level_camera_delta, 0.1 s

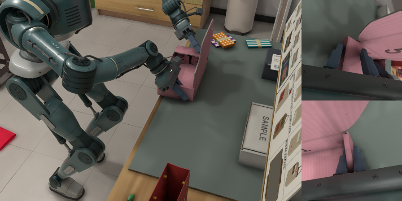R 123 819 943, 65 73 -22, -32 0 -95, 9. L 190 777 1161, 51 55 -66, -26 -63 -73, 40. Base. Camera 851, 0 67 75, 100 0 0

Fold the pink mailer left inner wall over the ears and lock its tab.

R501511498499500498495 L493504476519500493499 B500500500
